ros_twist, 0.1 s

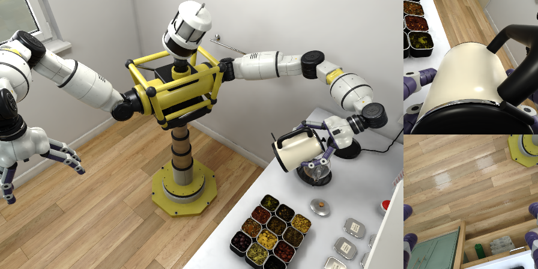R 449 -754 375, 0 0 -100, 0 100 0, 202, tips 29 -117 235, 29 116 235, -29 116 235, -29 -116 235. L 742 264 212, -39 -69 -61, -88 9 46, 116, tips 30 71 235, 29 -71 234, -29 -70 234, -29 74 234. Camera 1221 -571 1196, -59 36 -72, 52 85 0

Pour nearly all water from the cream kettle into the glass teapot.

right_twist: {linear: {x: 0.000, y: 0.001, z: 0.000}, angular: {x: 0.00, y: 0.00, z: 0.00}}
right_gripper: {position: 0.202}
right_thumb: {thumb_x: 0.000, thumb_y: 0.000, thumb_z: 0.000}
right_index: {index_x: 0.000, index_y: 0.000, index_z: 0.000}
right_middle: {middle_x: 0.000, middle_y: 0.000, middle_z: 0.000}
right_ring: {ring_x: 0.000, ring_y: 0.000, ring_z: 0.000}
left_twist: {linear: {x: -0.001, y: 0.009, z: -0.012}, angular: {x: -0.31, y: 0.14, z: -0.02}}
left_gripper: {position: 0.102}
left_thumb: {thumb_x: 0.000, thumb_y: 0.000, thumb_z: 0.000}
left_index: {index_x: 0.000, index_y: 0.000, index_z: 0.000}
left_middle: {middle_x: 0.000, middle_y: 0.000, middle_z: 0.000}
left_ring: {ring_x: 0.000, ring_y: 0.000, ring_z: 0.000}
